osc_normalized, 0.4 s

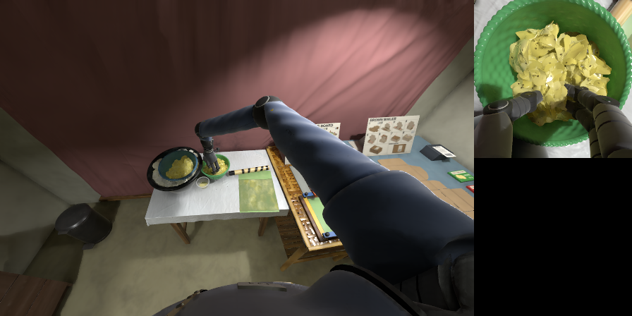R 896 48 63, 0 0 -100, -83 -55 0, 30, tips 0 -27 177, 15 24 178, -15 26 178. Base. Camera 138 -15 937, 69 -11 -72, -16 -99 0

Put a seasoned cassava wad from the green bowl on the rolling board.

[0.000, 0.000, 0.000, 0.000, 0.000, 0.000, 0.93, 0.000, 0.020, -0.001, 0.000, -0.044, -0.001, 0.000, -0.040, 0.001, 0.000, 0.000, 0.000]
